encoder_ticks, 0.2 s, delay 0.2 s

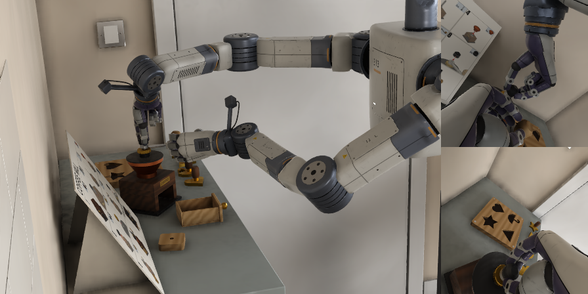R joints 91 32 -90 64 59 -110 119, 660 -339 188, 0 0 -100, -5 -100 0, 16, tips 15 31 124, 24 63 125, 6 61 125, -10 43 56, -22 42 51. L joints 53 -12 -78 72 -22 -41 156, 567 -336 181, 24 -96 -18, -97 -24 0, 11, tips 14 -34 124, 21 -60 126, 4 -60 125, -12 -61 122, -27 -63 109. Torso joints 678. Camera 842 1465 747, -20 -93 -31, -97 23 -6
3078,2413,1022,2780,2718,792,3406,16,15,31,124,24,63,125,6,61,125,-10,43,56,-22,42,51,2652,1914,1163,2864,1798,1581,3827,11,14,-34,124,21,-60,126,4,-60,125,-12,-61,122,-27,-63,109,678

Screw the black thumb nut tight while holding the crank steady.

3081,2437,1019,2824,2707,818,3363,21,14,27,124,24,66,126,7,65,125,-11,43,56,-22,42,51,2653,1913,1164,2864,1798,1580,3826,12,15,-34,125,21,-61,126,4,-60,125,-13,-61,122,-27,-63,109,678
